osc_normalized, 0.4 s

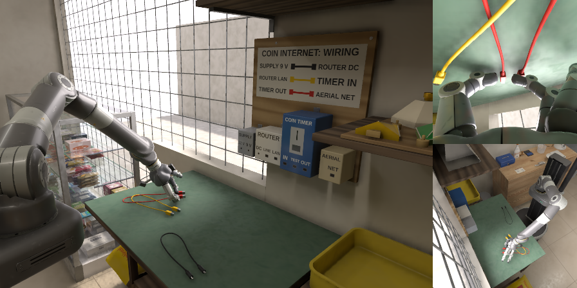R 732 159 794, 45 -26 -85, 71 69 16, 26, tips 0 -26 158, 30 125 157, 0 23 160, -30 125 157. Camera -170 -693 1384, 79 55 -27, 58 -82 0

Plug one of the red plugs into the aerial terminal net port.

[-0.002, -0.001, -0.028, 0.000, 0.000, 0.000, 0.66, 0.000, 0.000, 0.000, 0.000, 0.000, 0.000, 0.000, 0.000, 0.000, 0.000, 0.000, 0.000]
